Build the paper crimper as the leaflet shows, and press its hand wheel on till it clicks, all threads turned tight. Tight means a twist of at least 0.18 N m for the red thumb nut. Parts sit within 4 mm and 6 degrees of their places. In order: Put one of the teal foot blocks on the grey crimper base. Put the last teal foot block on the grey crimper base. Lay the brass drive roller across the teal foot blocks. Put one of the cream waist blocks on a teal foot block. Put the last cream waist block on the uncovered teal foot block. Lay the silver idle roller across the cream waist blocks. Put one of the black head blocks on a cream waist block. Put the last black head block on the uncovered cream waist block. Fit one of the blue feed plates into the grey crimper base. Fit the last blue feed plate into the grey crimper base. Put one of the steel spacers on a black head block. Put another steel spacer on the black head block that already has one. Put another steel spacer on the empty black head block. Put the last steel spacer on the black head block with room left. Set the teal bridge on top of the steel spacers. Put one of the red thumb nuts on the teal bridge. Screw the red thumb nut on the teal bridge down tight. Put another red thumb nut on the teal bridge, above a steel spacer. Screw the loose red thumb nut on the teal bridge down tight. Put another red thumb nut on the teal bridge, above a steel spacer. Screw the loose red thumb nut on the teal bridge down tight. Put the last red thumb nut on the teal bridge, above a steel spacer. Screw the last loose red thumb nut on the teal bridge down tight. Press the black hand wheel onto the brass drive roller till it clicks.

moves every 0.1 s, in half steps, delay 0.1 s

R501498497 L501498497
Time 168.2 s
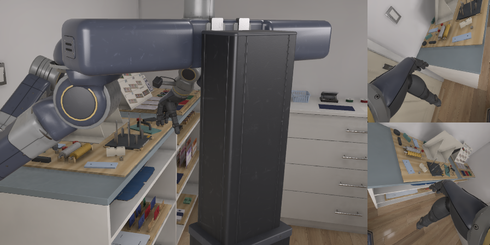C516 R489587554500600500446500584096t515488623i521606624m504606625r487607622l472604602e570576536 L407584504500600500554500416096t515512623i521394624m504394625r487393622l472396602e395576422

Lm500502500
Li498500500m500519499r500511501l500502501
Li496500500m500544485r500542494l502524507
Li495500500m501555462r502563467l506554496
Lm502541456r503551448l507561468
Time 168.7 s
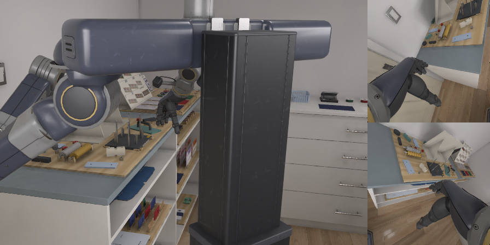C516 R489587554500600500446500584096t515488623i521606624m504606625r487607622l472604602e570576536 L407584504500600500554500416092t515512623i519394624m504416623r487409622l472402605e395576422

Li498500500m502518469l505539455
Lm501504487l501511465
Lm500501494l500499484
Lm500500495r500500495l500499494
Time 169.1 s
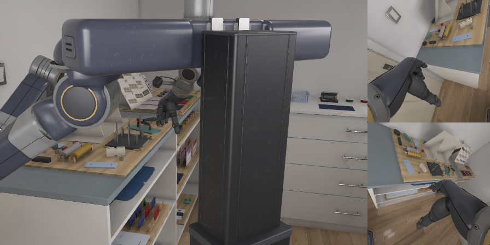C516 R489587554500600500446500584096t515488623i521606624m504606625r487607622l472604602e570576536 L407584504500600500554500416072t515512623i516395624m506456579r490460571l479462566e395576422

R510498499500498500500 Ll501500497
R521496500500494500500
R544492501500488500500
R571488501500482500500
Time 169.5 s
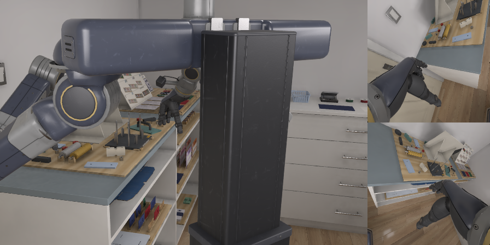C516 R491587554500600500444500583096t515488623i521606624m504606625r487607622l472604602e572576535 L407584504500600500554500416072t515512623i515394624m506456574r490460567l479461560e395576422

R592486501500476500500
R603486502500472500500e583512424
R599496501500472500500e571514417
R585508503500476500500e549518422
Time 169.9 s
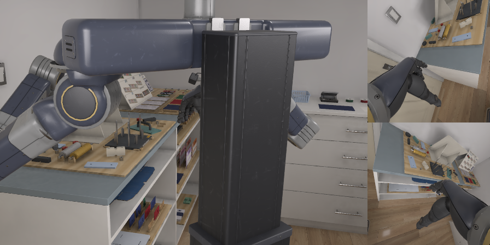C516 R512584555500600500429500570096t515488623i521606624m504606625r487607622l472604602e589579522 L407584504500600500554500416072t515512623i515394624m506456574r490460566l479461560e395576422

R561514502500482500500
R538516501500488500500
R518512498499492498500
hold
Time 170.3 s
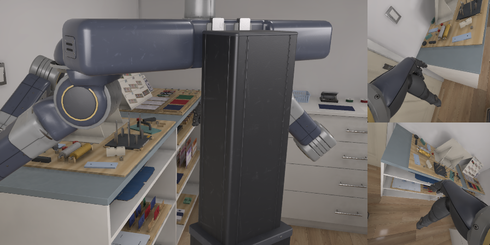C516 R524587555500600500421500561096t515488623i521606624m504606625r487607622l472604602e596583507 L407584504500600500554500416072t515512623i515394624m506456574r490460566l479461560e395576422

R501498497500500500500
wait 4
R501500497
hold
hold
R501498497
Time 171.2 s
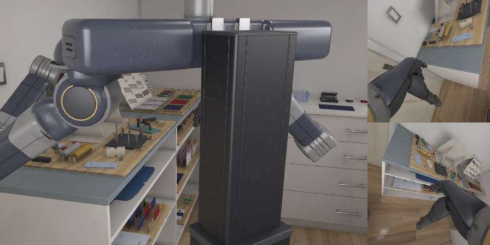C516 R524588555500600500420500560096t515488623i521606624m504606625r487607622l472604602e596584507 L407584504500600500554500416072t515512623i515394624m506456574r490460566l479461560e395576422

R501494497 L501494497
R501482497e501480504 L501482497e500482500
R501466497e501464504 L502466499e500466500
R501452497e500454506 L499454498e499456503
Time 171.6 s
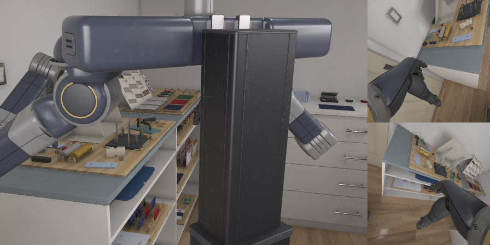C516 R524585555500600500420500560096t515488623i521606624m504606625r487607622l472604602e596582507 L407581504500600500554500416072t515512623i515394624m506456574r490460566l479461560e395575422

R501450497e500454508 L501450497e497456505
R499454498e500456506 L501454497e499458504
R499458498e499458503 L501458497e501460502
R501460497e499458503 L499460498e500460500
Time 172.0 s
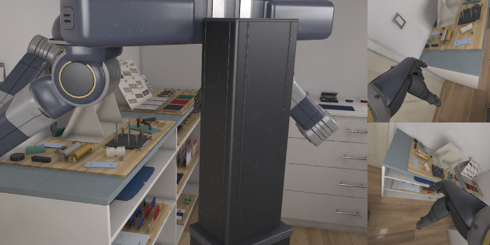C516 R524574555500600500420500560096t515488623i521606624m504606625r487607622l472604602e597572508 L407571504500600500554500416072t515512623i515394624m506456574r490460566l479461560e395565423

R501462497e498462501 L499462498e500462500
R501464497e497464499 L501466497e501464497
R501474497e497470490 L501476497e506470494
L501488497
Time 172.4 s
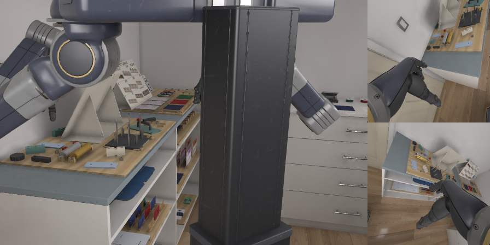C516 R524566555500600500420500560096t515488623i521606624m504606625r487607622l472604602e596564508 L407563504500600500554500416072t515512623i515394624m506456574r490460566l479461560e395556423

hold
hold
hold
hold
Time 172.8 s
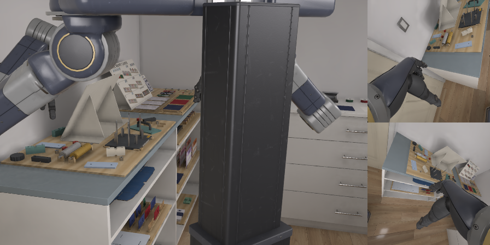C516 R524566555500600500420500560096t515488623i521606624m504606625r487607622l472604602e596562506 L407562504500600500554500416072t515512623i515394624m506456574r490460566l479461560e395555422

B501499500
B505496498
B512491496
B521486494
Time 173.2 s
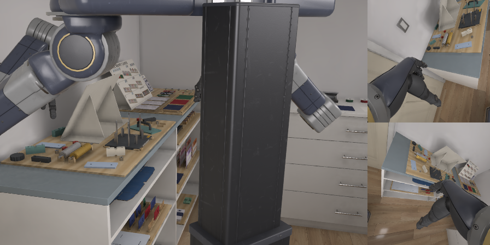C516 R524566556500600500421500561096t515488623i521606624m504606625r487607622l472604602e597562507 L407562505500600500554500416072t515512623i515394624m506456574r490460566l479461560e395555423

B529480492
B535475489
B540470488
B545467486
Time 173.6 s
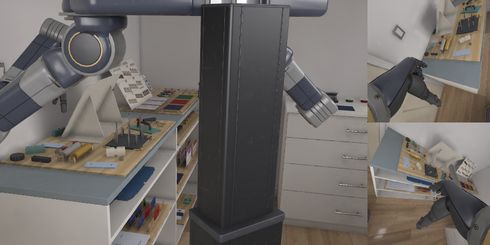C516 R528566570500600500422500563096t515488623i521606624m504606625r487607622l472604602e599562520 L409562522500600500552500414072t515512623i515394624m506456574r490460566l479461560e396555441

B549464485
B552462484
B554461484
B555461483
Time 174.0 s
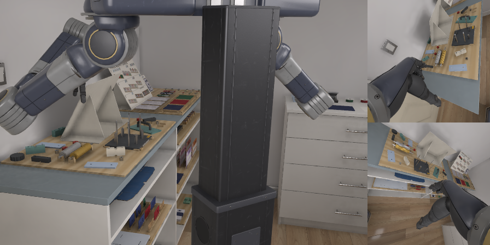C516 R537566599500600500425500567096t515488623i521606624m504606625r487607622l472604602e605562542 L416562557500600500547500412072t515512623i515394624m506456574r490460566l479461560e398555472

B554461483
B552462484
B549464485
B546467486
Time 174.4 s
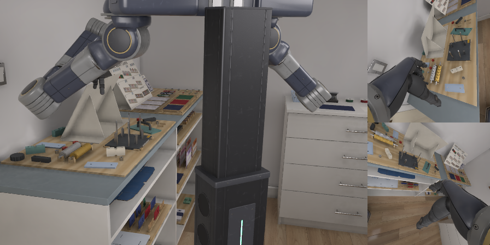C516 R547566627500600500429500570096t515488623i521606624m504606625r487607622l472604602e612562567 L425562592500600500543500410072t515512623i515394624m506456574r490460566l479461560e402555507

B541470488
B535475489
B528480491
B521485494
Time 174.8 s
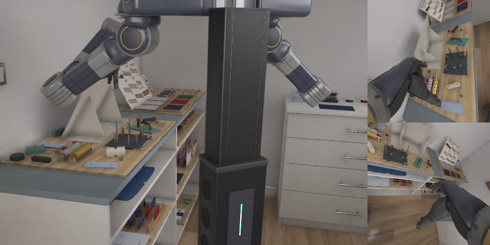C516 R555566645500600500431500572096t515488623i521606624m504606625r487607622l472604602e619562585 L432562614500600500540500408072t515512623i515394624m506456574r490460566l479461560e407555534

B513490496
B506496498
B505498499
B509496498
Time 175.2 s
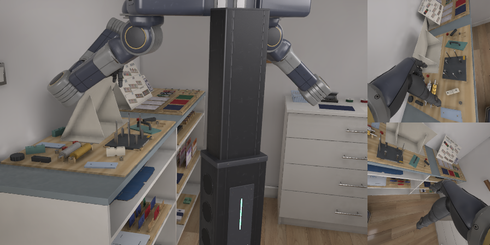C516 R559566652500600500432500573096t515488623i521606624m504606625r487607622l472604602e621562591 L435562623500600500539500408072t515512623i515394624m506456574r490460566l479461560e409555543

B517492495
B525488493
B532485491
B538482490
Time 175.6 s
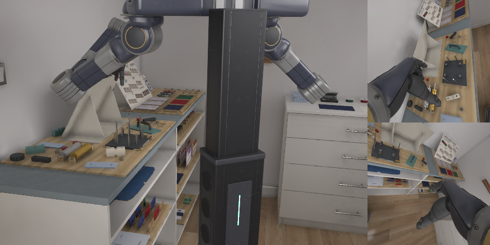C516 R560565660500600500433500575096t515488623i521606624m504606625r487607622l472604602e622562598 L436562632500600500537500407072t515512623i515394624m506456574r490460566l479461560e409555553

B543480488
B547478487
B551476486
B554474485
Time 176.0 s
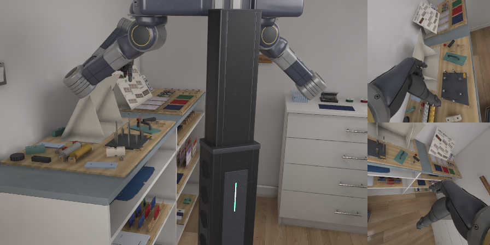C516 R566566681500600500436500577096t515488623i521606624m504606625r487607622l472604602e625562615 L441562658500600500533500406072t515512623i515394624m506456574r490460566l479461560e411555577

B555474484
B556473484
B556473485
B555474485
